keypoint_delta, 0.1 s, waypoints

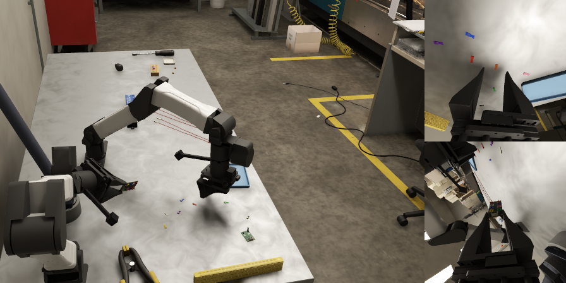R -216 750 949, 46 44 77, -46 86 -22, 29. L 21 839 1063, 2 100 -1, 49 0 87, 44. Camera 865, 3 53 85, 100 -5 0

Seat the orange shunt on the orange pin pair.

R497504499483516503501500497 L499500500502500500502500500
